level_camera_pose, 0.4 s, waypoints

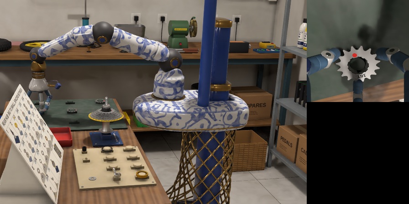R -498 663 2064, 0 100 0, -60 0 -80, 65, tips 0 -39 147, 35 20 147, -36 21 147. Base. Camera 689, 1 28 96, 100 -4 0
R375666766500600500440500420065t500500500i500500500m500500500 B500500500

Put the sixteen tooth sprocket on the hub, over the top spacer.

R399648746500600500442500419061t500501500i498499500m502499500
